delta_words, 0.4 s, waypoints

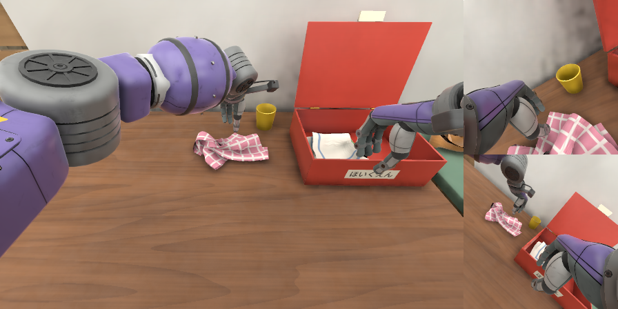R 255 276 286, 0 100 0, -17 0 98, 28, tips 15 26 124, 21 68 125, 4 68 125, -13 69 121. L 9 367 528, 0 100 -1, 12 -1 -99, 28, tips 15 -26 124, 21 -69 125, 4 -69 125, -12 -69 122. Base. Head 0 43. Camera 434, 0 68 73, 100 0 0

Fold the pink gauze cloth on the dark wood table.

R right 5 near 1t500500500i500499500m500500500r500500500 L right 8 down 23 away 9 tipaway 1 ccw 1 close 1t500500500i500501500m500500500r500500500 B500500500 E501500
